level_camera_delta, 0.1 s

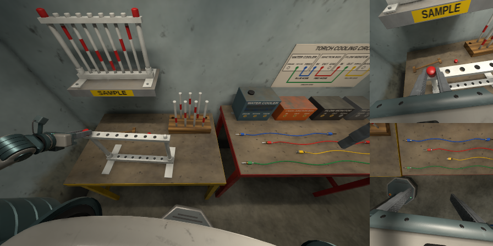R 584 348 197, 0 100 0, 99 0 -15, 128. L -510 510 373, 4 68 73, 100 1 -6, 29. Base. Camera 828, 0 76 65, 100 0 0

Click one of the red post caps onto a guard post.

R499499502500500500500 L499497501497500499490 B500500500
